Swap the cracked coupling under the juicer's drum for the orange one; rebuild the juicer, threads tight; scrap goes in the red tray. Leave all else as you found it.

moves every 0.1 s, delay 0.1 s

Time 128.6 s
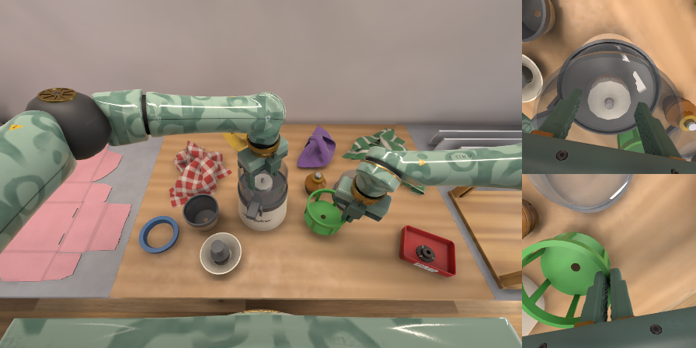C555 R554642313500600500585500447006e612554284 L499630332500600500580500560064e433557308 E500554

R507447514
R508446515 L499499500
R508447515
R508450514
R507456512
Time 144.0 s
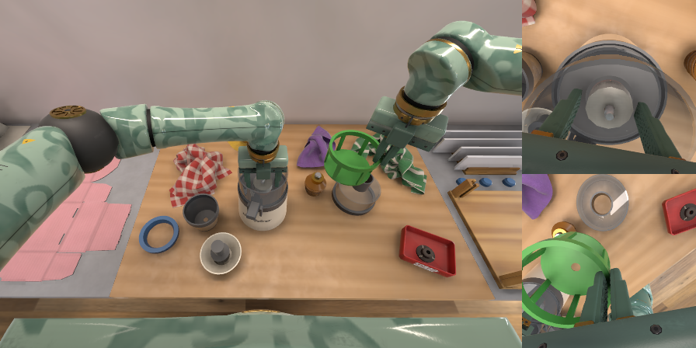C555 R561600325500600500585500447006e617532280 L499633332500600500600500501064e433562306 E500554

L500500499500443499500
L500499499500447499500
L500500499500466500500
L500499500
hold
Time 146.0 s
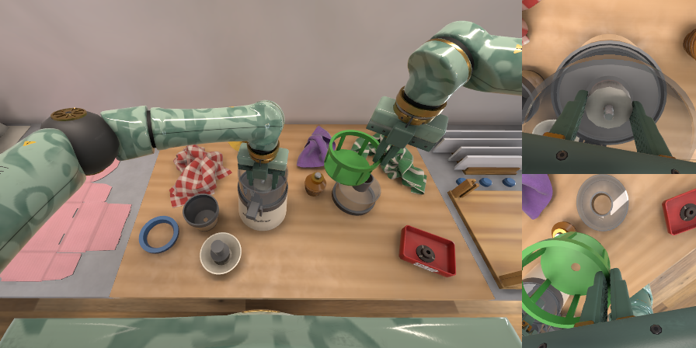C555 R561600325500600500585500447006e617532280 L499633332500600500595500470051e433563306 E500554

L499500499500557501500
L499500500500557501500
L499500500500557501500
L499500500500557501500
L499500500501558501500
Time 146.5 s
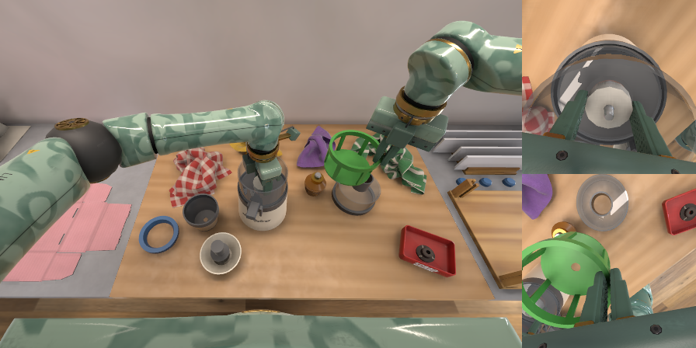C555 R561600325500600500585500447006e617532280 L499633332501600500533499406051e432567305 E500554

L499500500501557501500
L499500500501556501500
L499500500501557501500
L499500500501557501500
L499500500501556500500
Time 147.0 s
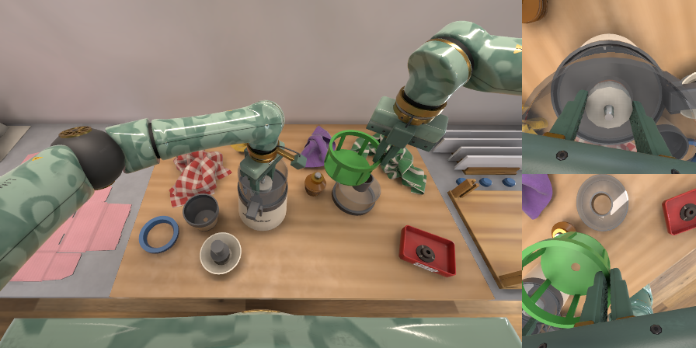C555 R561600325500600500585500447006e617532280 L499633332500600499429500430051e433570304 E500554

L499500500501558500500
L499500500501558500500
L499500500500557500500
L499500500500557500500
L499500500501557500500
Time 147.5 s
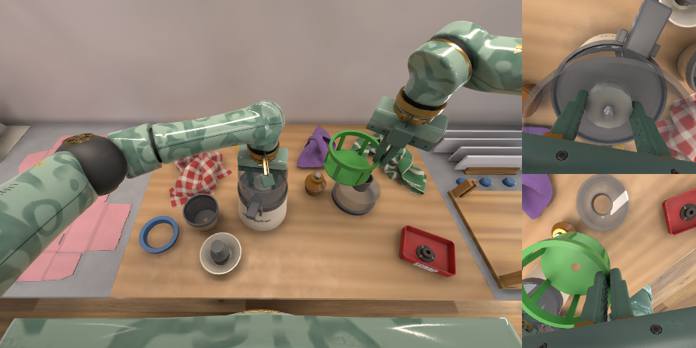C555 R561600325500600500585500447006e617532280 L499633332500600499403500525051e433572303 E500554

L499500500501557500500
L499500500500557500500
L500500500500558500500
L500500500500554500500
L500500500500534500500
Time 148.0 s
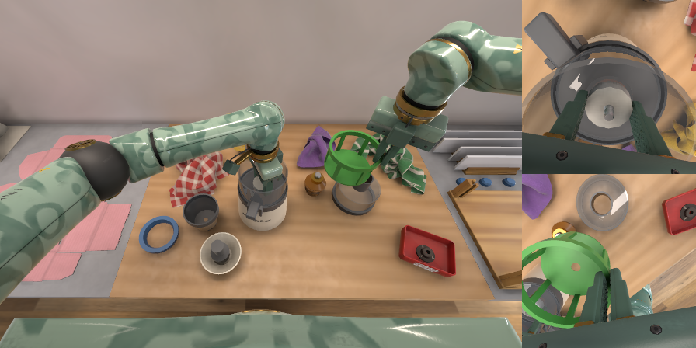C555 R561600325500600500585500447006e617532280 L499633332500600500461500592051e433574302 E500554

hold
L500500500501502500500
hold
hold
L500500500500500500513
hold
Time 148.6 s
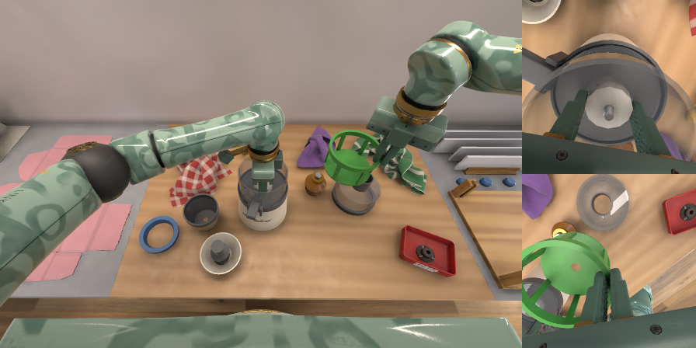C555 R561600325500600500585500447006e617532280 L499633332500600500501500600051e433575301 E500554

hold
L500499499501500500500
L500499499501497500500
L500500499500479500500
L500500500500460500500
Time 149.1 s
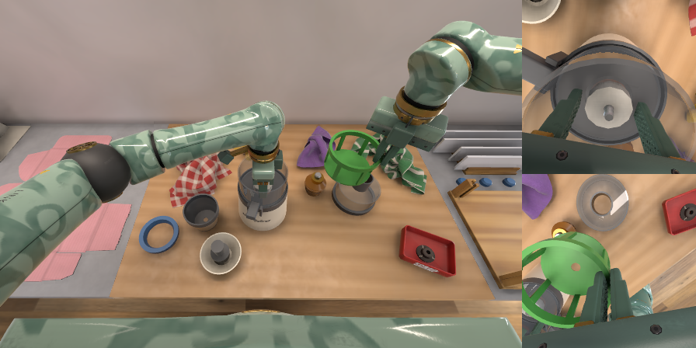C555 R561600325500600500585500447006e617532280 L499633332500600500500500600064e433575301 E500554

L500499500500450500500
L499499500500449500500
L499500499500449500500
L500500499500448500500
L500499500500448500500
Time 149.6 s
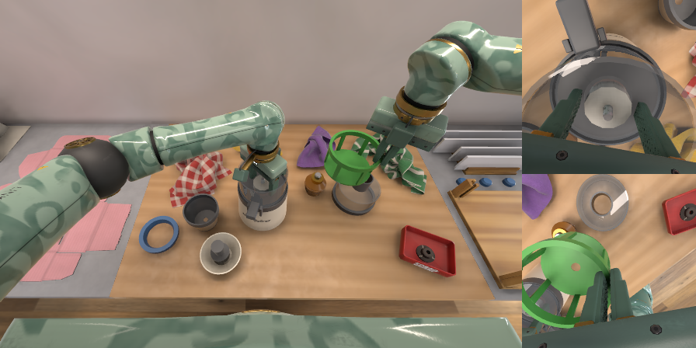C555 R561600325500600500585500447006e617532280 L499634332500600500426500567064e433573302 E500554

L500499500501449500500
L500499500501449500500
L500500499500448500500
L499500499500448500500
L500499499500449499500
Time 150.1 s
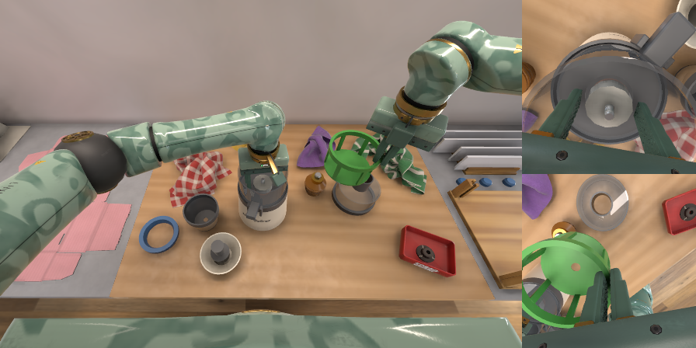C555 R561600325500600500585500447006e617532280 L499633332500600500402500480064e433571303 E500554

L500499500500448499500
L500500500500452500500
L500500499500469500500
L500499499500488500500
L499499500500498500500
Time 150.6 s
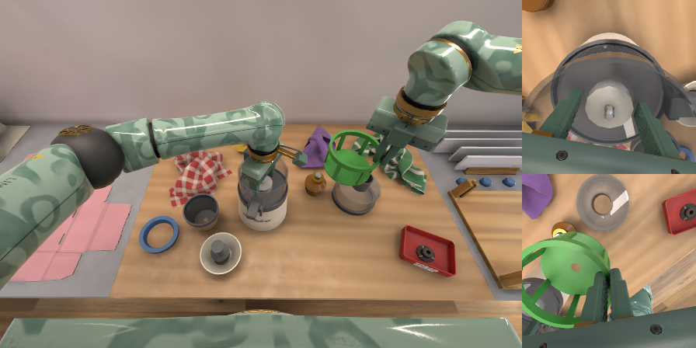C555 R561600325500600500585500447006e617532280 L499634332500600500448500415064e433569304 E500554

hold
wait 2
L501499499
L501499499500500500460
L501499499500500500460
L500500499500500500460
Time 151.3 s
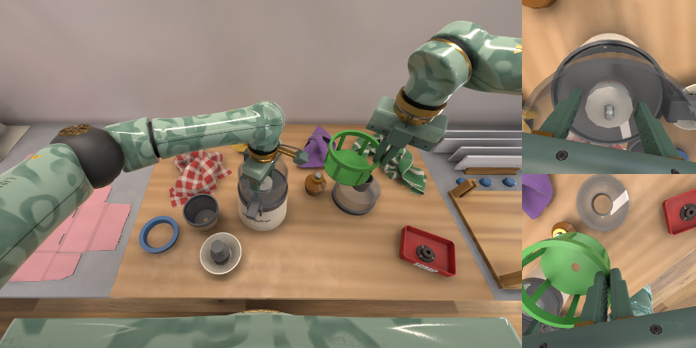C555 R561600325500600500585500447006e617532280 L499633332500600500449500414064e433569304 E500554

hold
hold
L500499500500500500490
L500499500500503500490
L500499500500519500490
